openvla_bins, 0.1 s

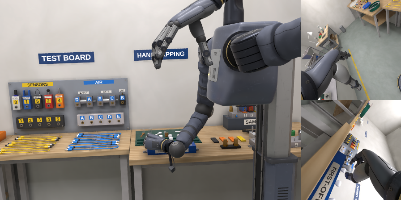R 7 207 1391, -3 -14 99, -100 0 -3, 18, tips 15 24 125, 15 70 125, 6 43 73, -10 39 64, -21 39 59. L 75 -87 619, 4 99 17, 100 -4 4, 96, tips 15 12 123, 21 -106 124, 4 -106 125, -13 -107 122, -28 -104 102. Base. Camera 505, -4 -99 -17

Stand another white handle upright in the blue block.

128 124 127 128 128 128 47 128 128 128 128 128 128 128 128 128 128 128 128 128 128 128 128 128 128 128 128 128 255 128 128 128 128 128 128 128 128 128 128 128 128 128 128 128 128 128 128
